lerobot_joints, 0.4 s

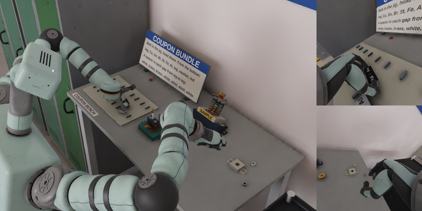R joints 147 92 -119 120 -131 84 -89, 569 -308 156, 29 25 -93, 65 -76 0, 11, tips 15 23 90, 14 56 91, 5 37 62. L joints 123 59 -114 113 -148 99 -42, 594 219 -2, 41 -11 -90, -25 -97 0, 26, tips 15 -12 91, 13 -67 91, 5 -36 58. Torso joints 121. Base. Camera -45 -854 937, 48 63 -61, 80 -60 0
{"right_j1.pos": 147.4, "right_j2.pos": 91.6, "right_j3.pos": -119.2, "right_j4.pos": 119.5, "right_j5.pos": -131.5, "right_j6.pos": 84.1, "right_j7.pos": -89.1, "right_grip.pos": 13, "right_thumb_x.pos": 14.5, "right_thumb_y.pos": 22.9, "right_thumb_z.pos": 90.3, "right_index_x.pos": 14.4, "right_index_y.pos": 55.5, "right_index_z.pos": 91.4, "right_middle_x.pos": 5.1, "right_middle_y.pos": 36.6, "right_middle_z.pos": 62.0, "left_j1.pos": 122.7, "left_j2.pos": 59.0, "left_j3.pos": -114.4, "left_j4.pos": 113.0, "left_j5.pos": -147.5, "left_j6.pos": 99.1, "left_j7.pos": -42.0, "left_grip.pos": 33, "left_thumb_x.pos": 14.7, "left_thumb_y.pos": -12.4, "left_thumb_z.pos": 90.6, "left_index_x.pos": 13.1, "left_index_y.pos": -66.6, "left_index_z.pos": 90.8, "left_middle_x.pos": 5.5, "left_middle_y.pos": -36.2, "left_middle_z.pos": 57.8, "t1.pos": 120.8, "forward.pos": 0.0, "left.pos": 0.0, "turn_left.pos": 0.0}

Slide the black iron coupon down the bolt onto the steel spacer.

{"right_j1.pos": 147.5, "right_j2.pos": 91.8, "right_j3.pos": -119.2, "right_j4.pos": 119.7, "right_j5.pos": -131.5, "right_j6.pos": 84.2, "right_j7.pos": -89.2, "right_grip.pos": 13, "right_thumb_x.pos": 14.6, "right_thumb_y.pos": 23.3, "right_thumb_z.pos": 90.9, "right_index_x.pos": 14.7, "right_index_y.pos": 55.4, "right_index_z.pos": 91.9, "right_middle_x.pos": 5.0, "right_middle_y.pos": 36.6, "right_middle_z.pos": 62.1, "left_j1.pos": 125.5, "left_j2.pos": 59.5, "left_j3.pos": -113.8, "left_j4.pos": 113.2, "left_j5.pos": -145.3, "left_j6.pos": 100.9, "left_j7.pos": -44.1, "left_grip.pos": 14, "left_thumb_x.pos": 13.5, "left_thumb_y.pos": -16.7, "left_thumb_z.pos": 89.6, "left_index_x.pos": 13.3, "left_index_y.pos": -61.9, "left_index_z.pos": 90.1, "left_middle_x.pos": 5.5, "left_middle_y.pos": -36.2, "left_middle_z.pos": 56.0, "t1.pos": 120.7, "forward.pos": 0.0, "left.pos": 0.1, "turn_left.pos": 0.0}
